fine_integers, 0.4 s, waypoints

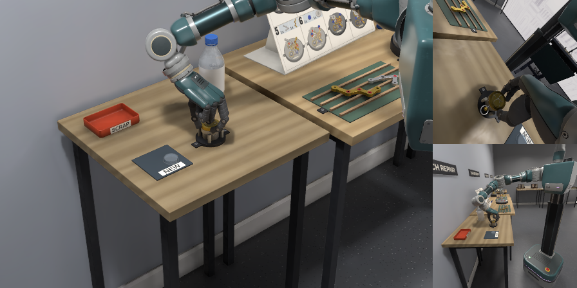R 498 -273 48, -1 2 -100, -97 25 1, 29, tips 13 24 124, 24 73 126, 6 63 123, -10 43 56, -22 42 51. Base. Camera 275 1134 946, 12 -82 -56, -99 -14 -1
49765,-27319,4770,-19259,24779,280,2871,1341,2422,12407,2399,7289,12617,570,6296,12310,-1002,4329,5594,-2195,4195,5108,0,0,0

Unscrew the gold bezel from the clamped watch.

49352,-28564,4728,-19503,24864,-2,3313,1335,2111,12422,2350,7486,12620,546,6521,12358,-982,4356,5549,-2158,4195,5106,-1,33,19
